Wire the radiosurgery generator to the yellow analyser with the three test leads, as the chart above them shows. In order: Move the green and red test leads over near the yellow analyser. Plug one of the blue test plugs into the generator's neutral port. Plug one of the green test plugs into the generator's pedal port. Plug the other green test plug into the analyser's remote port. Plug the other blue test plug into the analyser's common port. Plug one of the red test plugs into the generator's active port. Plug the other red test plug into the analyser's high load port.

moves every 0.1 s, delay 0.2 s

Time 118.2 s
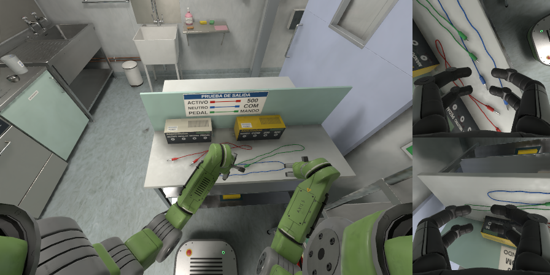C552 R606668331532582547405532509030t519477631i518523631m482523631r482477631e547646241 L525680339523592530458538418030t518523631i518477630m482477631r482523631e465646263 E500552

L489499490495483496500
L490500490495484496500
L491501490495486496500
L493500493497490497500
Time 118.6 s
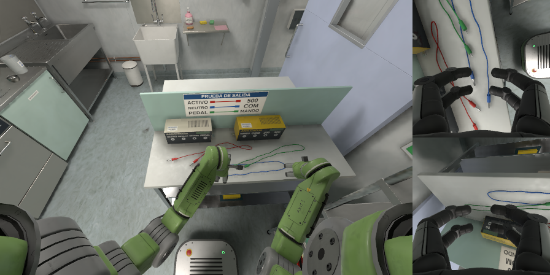C552 R606668331532582547405532508030t519477631i518523631m482523631r482477631e547646241 L521680336521593529483533407030t518523631i518477630m482477631r482523631e463647260 E500552

L495499495498494499500
L498498498499497500500
hold
Le501508502
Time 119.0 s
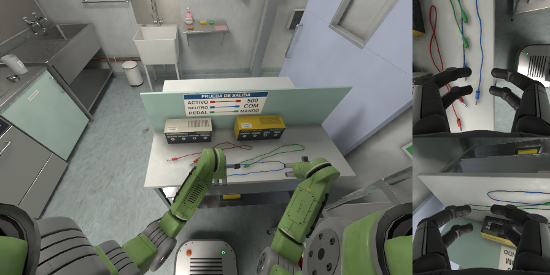C552 R606668331532582547405532509030t519477631i518523631m482523631r482477631e548646241 L518680333521594527499528404030t518523631i518477630m482477631r482523631e461649258 E500552

Le501507501
Le501507501
Le501507501
R500500500 L499501499
L498501500
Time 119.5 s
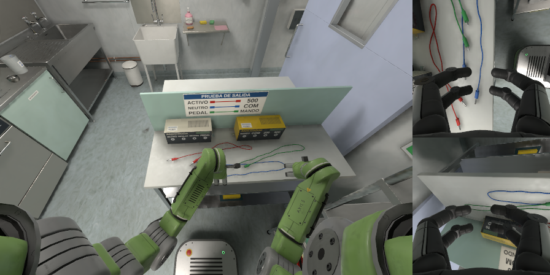C552 R606668331532582547405532509030t519477631i518523631m482523631r482477631e547646241 L518680333521594527500528404030t518523631i518477630m482477631r482523631e462649259 E500552

Le500507501
R499500499
Le500507501
Le500507501
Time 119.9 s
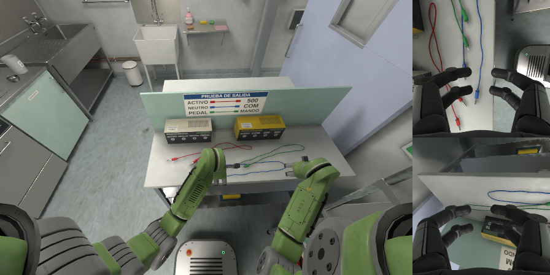C552 R606668331532582547405532509030t519477631i518523631m482523631r482477631e548646241 L518680333521594527500528404030t518523631i518477630m482477631r482523631e461650259 E500552

hold
hold
B503499501
B513495504
B526489508
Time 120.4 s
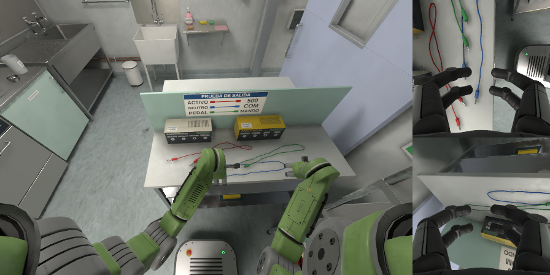C552 R606668331532582547405532509030t519477631i518523631m482523631r482477631e548646241 L518680333521594527500528404030t518523631i518477630m482477631r482523631e462650259 E500552

B537485512
B541484513
B537486511
B525490507
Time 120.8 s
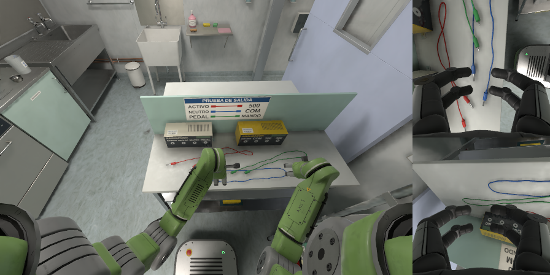C552 R607667332532582548406532509030t519477631i518523631m482523631r482477631e548646242 L518680334521594528500528404030t518523631i518477630m482477631r482523631e462650259 E500552

hold
hold
hold
hold
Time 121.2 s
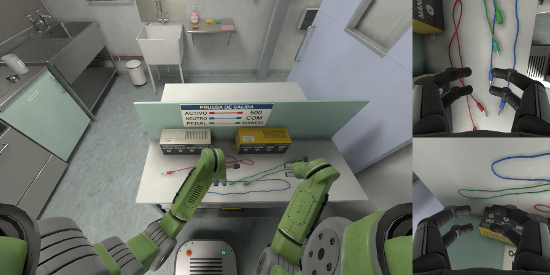C553 R605669328531583546405531508030t519477631i518523631m482523631r482477631e545645236 L517681330520594526500527404030t518523631i518477630m482477631r482523631e459649253 E500552

hold
hold
hold
hold
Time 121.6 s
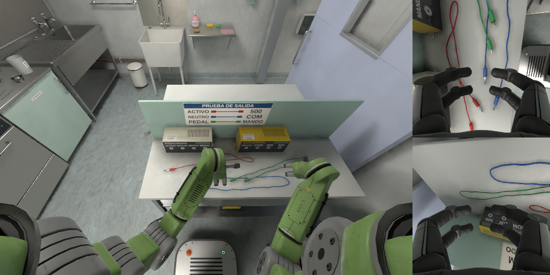C552 R607667332532582548406532509030t519477631i518523631m482523631r482477631e548646244 L518680334521594528500528404030t518523631i518477630m482477631r482523631e462650261 E500552

hold
hold
L498502496498500502500
R499499500 L499507499494500504500
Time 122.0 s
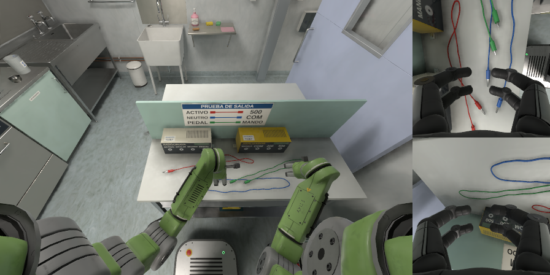C552 R606668330532582547405531508030t519477631i518523631m482523631r482477631e547646240 L518680332520594527500528404030t518523631i518477630m482477631r482523631e461650258 E500552

L501513501490499507500
L501517501488499509500
L500518499488499509500
L499516497489499508500
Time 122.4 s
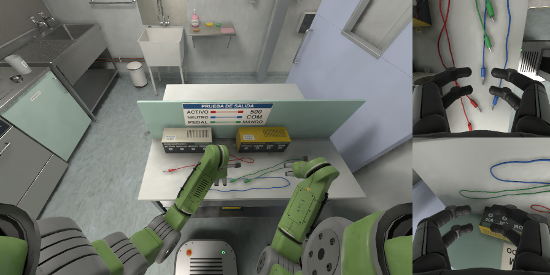C552 R606668331532582547406532509030t519477631i518523631m482523631r482477631e548646242 L518684333513598517499517402030t518523631i518477630m482477631r482523631e465648263 E500552

L499512496491499507500
L499508497494499505500
L499503498497500502500
hold
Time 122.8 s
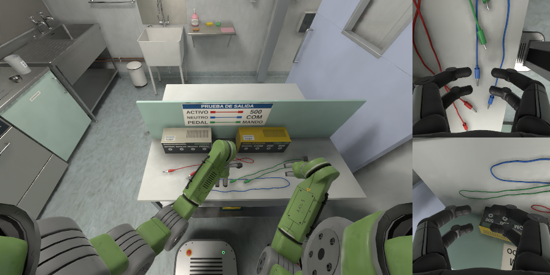C552 R606668331532582547405532509030t519477631i518523631m482523631r482477631e547646241 L517691331501600501499501400031t518523631i518477630m482477631r482523631e471645270 E500552

hold
hold
L499500499
L499506500500502500500t500498500m500501500r500499500
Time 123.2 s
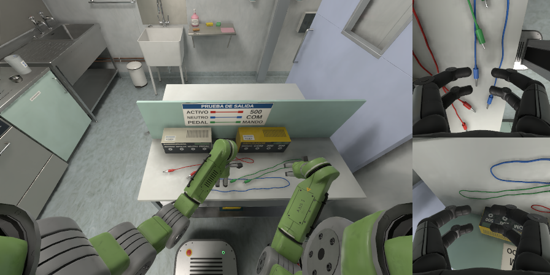C552 R606668331532582547405532509030t519477631i518523631m482523631r482477631e547646241 L517692331500600500499500400031t518523631i518477630m482477631r482523631e471644271 E500552

L499516503500506500500t500493497i500508497m500509496r500491496
L500525505500509500500t500497500i500502500m500502500r500498500
L500531505500509500500t500496498i500506498m500506497r500493497
L500529504500507500500t500490496i500515493m500514493r500485493
